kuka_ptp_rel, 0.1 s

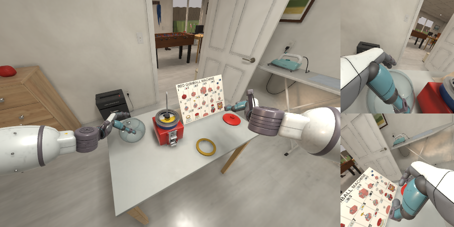R joints 113 74 -99 132 14 -73 160, 718 -333 1003, 74 35 -57, 43 -91 0, 28, tips 24 25 133, 24 92 135, 9 55 93. L joints 112 71 -115 122 -7 -38 155, 710 249 874, 44 -63 -64, -86 -49 -10, 119, tips 22 17 151, 30 -133 152, 6 -133 153. Torso joints 417. Base. Head 0 41. Camera 227 0 1377, 75 0 -66, 0 -100 0

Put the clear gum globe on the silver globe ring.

R: PTP_REL {A1 0.01, A2 0.04, A3 0.01, A4 0.06, A5 -0.01, A6 -0.02, A7 0.00}
R: GRIP(28.5)
L: PTP_REL {A1 0.01, A2 0.04, A3 0.00, A4 0.06, A5 -0.02, A6 -0.02, A7 -0.01}
L: SET_thumb({thumb_x 0.0, thumb_y -3.0, thumb_z 1.0})
L: SET_index({index_x 0.0, index_y 3.0, index_z 1.0})
L: SET_middle({middle_x 0.0, middle_y 4.0, middle_z 0.0})
